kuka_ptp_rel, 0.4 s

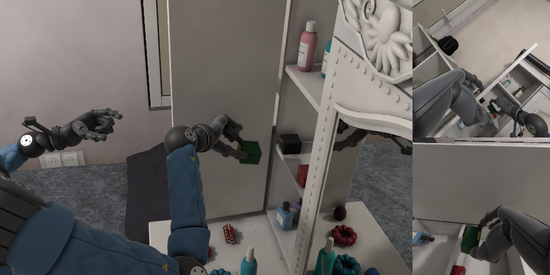R joints 36 34 -32 107 -2 -65 -10, 622 -304 371, 58 -61 -55, 79 57 20, 28, tips 18 16 124, 26 76 125, 6 45 63, -14 43 56. L joints 8 12 -23 111 75 -22 29, 469 1 398, 11 -99 8, -97 -13 -20, 38, tips 17 -9 124, 27 -83 125, 6 -44 75, -13 -40 66. Torso joints 576. Camera -149 -696 948, 71 46 -54, 55 -84 1

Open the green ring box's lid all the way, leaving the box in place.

R: PTP_REL {A1 -6.89, A2 -7.35, A3 0.77, A4 12.46, A5 -7.64, A6 -14.87, A7 10.47}
R: GRIP(13.0)
L: PTP_REL {A1 -2.20, A2 -1.88, A3 -11.70, A4 -6.16, A5 5.50, A6 18.62, A7 -9.43}
L: GRIP(38.0)
